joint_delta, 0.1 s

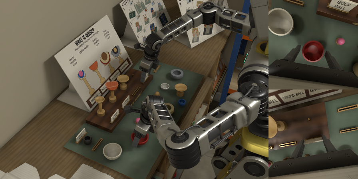R joints 91 16 -108 74 -93 69 60, 546 -63 63, 17 0 -99, 0 -100 0, 59. L joints 85 68 -105 121 64 -66 -121, 406 280 43, 26 0 -97, 0 -100 0, 84. Torso joints 452. Base. Camera 54 1018 992, 35 -68 -65, -89 -46 0

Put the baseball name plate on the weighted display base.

R500499500500500500500493 B500500500
